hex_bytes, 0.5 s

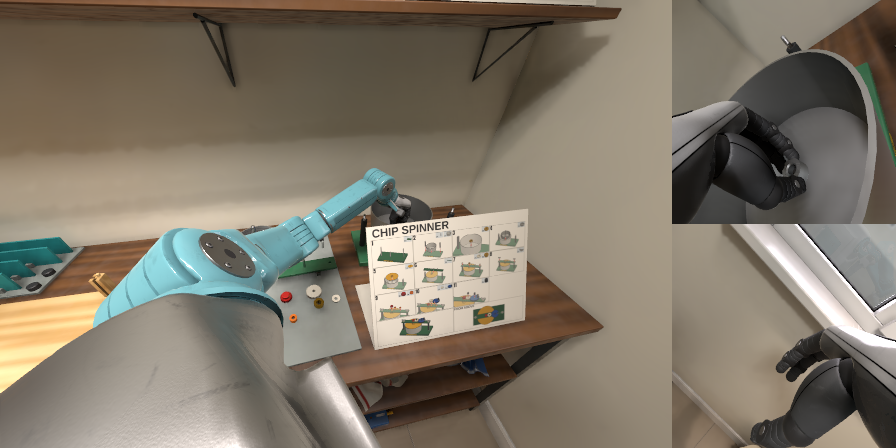R 517 294 -237, 0 100 0, 96 0 29, 60, tips 15 9 125, 24 84 126, 6 84 125. L 209 473 609, 3 100 4, -77 5 -64, 14, tips 15 -32 124, 24 -62 125, 7 -59 125. Base. Head 58 38. Camera 577, 0 61 79, 100 0 0

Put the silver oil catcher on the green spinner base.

80080080080080080060680080080080080080080080080080581FA47800800800FFF800800800800800800800800800800800800800800
